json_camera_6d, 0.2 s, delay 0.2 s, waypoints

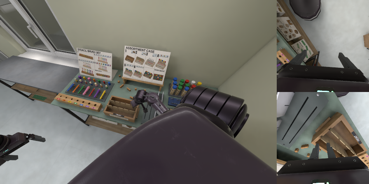R -18 102 784, -17 36 92, -82 46 -33, 24. L -557 288 487, 0 58 81, -76 53 -38, 110. Base. Head -41 54. Camera 1632, 0 -58 -81
{"right": {"position": [-0.018, 0.102, 0.784], "rotation": [0.541, 0.813, -0.217, -0.824, 0.460, -0.331], "gripper": 0.024}, "left": {"position": [-0.557, 0.288, 0.487], "rotation": [0.653, 0.616, -0.441, -0.758, 0.531, -0.379], "gripper": 0.110}, "base": [0.000, 0.000, 0.000], "head": [-0.711, 0.948]}

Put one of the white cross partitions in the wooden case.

{"right": {"position": [0.051, 0.113, 0.777], "rotation": [0.146, 0.939, -0.310, -0.988, 0.123, -0.093], "gripper": 0.024}, "left": {"position": [-0.557, 0.288, 0.487], "rotation": [0.653, 0.617, -0.440, -0.758, 0.531, -0.380], "gripper": 0.110}, "base": [0.000, 0.000, 0.000], "head": [-0.710, 0.948]}
